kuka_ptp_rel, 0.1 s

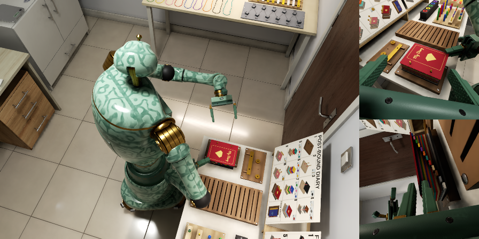R joints 9 49 -95 102 54 123 -5, 254 -272 68, 99 -12 -1, -1 0 -100, 12. L joints 55 -3 -56 58 -106 85 -114, 433 -167 200, -38 -81 -45, -85 49 -18, 110. Torso joints 373. Base. Camera -187 -711 1521, 27 44 -86, 84 -55 -2

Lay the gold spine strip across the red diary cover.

R: PTP_REL {A1 -0.33, A2 0.13, A3 0.09, A4 0.14, A5 -0.39, A6 0.20, A7 -0.14}
R: GRIP(16.8)
